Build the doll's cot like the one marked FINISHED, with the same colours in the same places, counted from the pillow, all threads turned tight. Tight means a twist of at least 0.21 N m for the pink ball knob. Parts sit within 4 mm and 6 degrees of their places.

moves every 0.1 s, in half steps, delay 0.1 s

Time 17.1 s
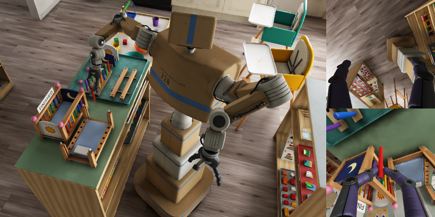C549 R404814552476594476573501432007t500488646i500511646e449734615 L552758386501600500428500570126t500575646i500426647e598664409

R520488388e399438414
R510488390e408458401 Le500500500
R506490385
R504496385
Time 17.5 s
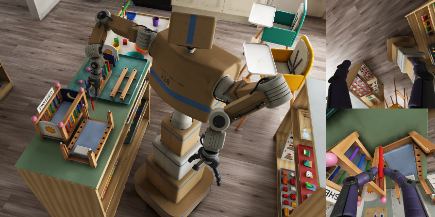C549 R406812530476594476573501432007t500488646i500511646e429721598 L552759386501600500428500570126t500575646i500426647e598664409

R491494385
R483496388498502499500
R478498392
R471500393
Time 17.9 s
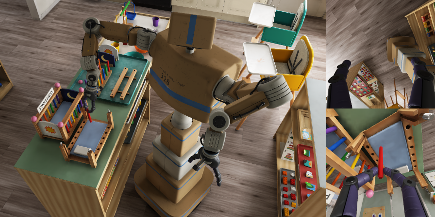C549 R404812506477594476573500431007t500488646i500511646e417718574 L552759386501600500428500570126t500575646i500426647e599664410

R465502397
R459504396
R452506400e505504392
R444510409499502502500e513512398
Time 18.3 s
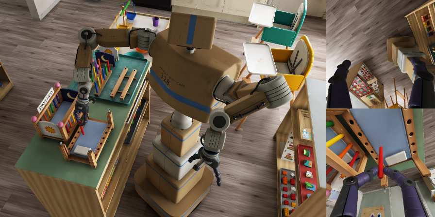C549 R396813484477594476573500431007t500488646i500511646e414719552 L552759386500600500428500570126t500575646i500426647e599664410

R435512418e520524403
R439514438e522528413
R448512460
R465506481
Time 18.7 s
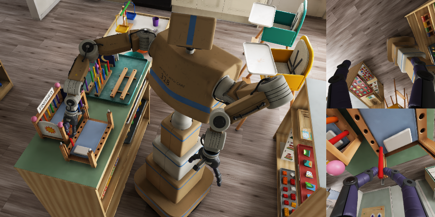C549 R384816468477594476572500431007t500488646i500511646e418723532 L552759385500600500428500570126t500575646i500426647e599664410

hold
hold
R500498504
hold
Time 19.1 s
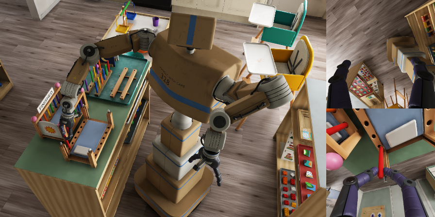C549 R381817467477594476572500431007t500488646i500511646e419725527 L552759386500600500428500570126t500575646i500426647e599664410

hold
R497512505
R497526507
R497534507
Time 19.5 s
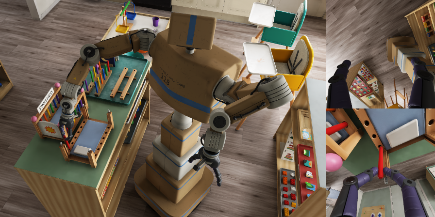C549 R380819467477594476572500431007t500488646i500511646e420725527 L552759385500600500428500570126t500575646i500426647e599664410

R500532504499500502500
R501520503
hold
hold
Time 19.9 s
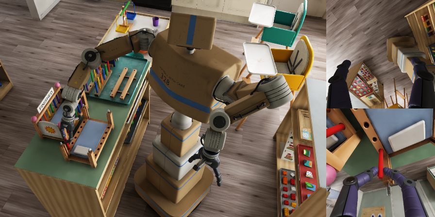C549 R379825467476594476572500431007t500488646i500511646e421730526 L552759386500600500428500570126t500575646i500426647e599664410

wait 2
R503498504
R502498505
hold
R502496505
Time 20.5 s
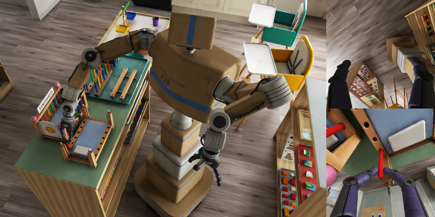C549 R379825467476594475572500431007t500488646i500511646e421730526 L552759386500600500428500570126t500575646i500426647e599664410

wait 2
Rt500506497i500491496
Rt500502499i500497499
Rt500499500i500501500
Rt500497500i500503500
Rt500497500i500503500
hold
